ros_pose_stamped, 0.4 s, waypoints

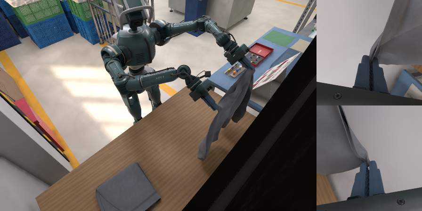R 741 -163 1312, 89 -2 -46, 46 0 89, 3. L 738 182 1320, 89 -1 -45, -45 1 -89, 3. Base. Camera 937 -690 1945, -47 44 -76, 72 69 -5
right_pose: {position: {x: 0.7414, y: -0.1629, z: 1.3123}, orientation: {x: 0.608, y: 0.602, z: 0.360, w: 0.372}}
right_gripper: {position: 0.0033}
left_pose: {position: {x: 0.7376, y: 0.1816, z: 1.3205}, orientation: {x: -0.598, y: 0.606, z: -0.371, w: 0.372}}
left_gripper: {position: 0.0034}
base: {forward: 0.0000, left: 0.0000, turn_left: 0.000}

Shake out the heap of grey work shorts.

right_pose: {position: {x: 0.7854, y: -0.1645, z: 1.3016}, orientation: {x: 0.595, y: 0.584, z: 0.383, w: 0.398}}
right_gripper: {position: 0.0014}
left_pose: {position: {x: 0.7825, y: 0.1813, z: 1.3107}, orientation: {x: -0.583, y: 0.588, z: -0.398, w: 0.395}}
left_gripper: {position: 0.0047}
base: {forward: 0.0000, left: -0.0001, turn_left: 0.000}
